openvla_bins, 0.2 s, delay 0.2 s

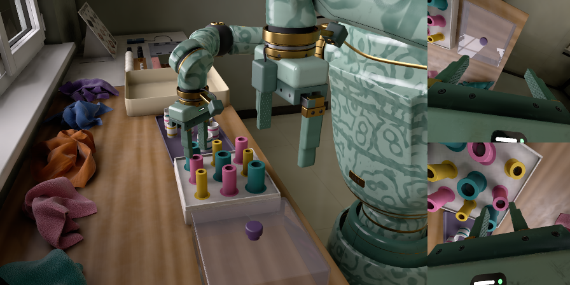R -43 14 875, 2 88 48, -64 38 -67, 39. L 99 -7 526, 2 88 47, 34 44 -83, 110. Base. Camera 552, -2 -88 -47

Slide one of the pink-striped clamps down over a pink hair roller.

131 110 160 128 133 131 116 128 128 128 128 128 128 255 128 128 128
